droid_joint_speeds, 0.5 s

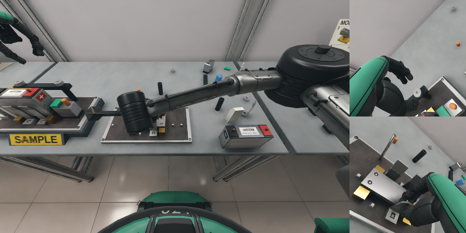R joints 97 11 -96 118 49 -96 106, 384 86 77, 3 -1 -100, 100 0 3, 2, tips 15 36 124, 24 53 126, 6 54 125, -10 43 56, -22 42 51. L joints 72 81 -35 97 88 -83 3, 494 437 274, 0 0 -100, -98 17 0, 36, tips 15 -21 124, 24 -72 125, 7 -72 126, -10 -40 66, -22 -39 59. Torso joints 241. Base. Head 0 45. Camera 136 0 435, 61 0 -79, 0 -100 0

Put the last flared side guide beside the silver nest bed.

[0.03, 0.00, 0.06, 0.03, 0.05, -0.05, -0.01, 0.72, 0.000, -0.024, 0.000, -0.002, 0.028, 0.000, 0.000, 0.028, 0.000, 0.000, -0.004, 0.008, 0.000, -0.003, 0.006, 0.00, 0.00, 0.00, 0.00, 0.00, 0.00, 0.00, 0.62, 0.000, 0.000, 0.000, 0.000, 0.000, 0.000, 0.000, 0.000, 0.000, 0.000, 0.000, 0.000, 0.000, 0.000, 0.000, 0.000, 0.000, 0.000, 0.000, 0.00, 0.00]
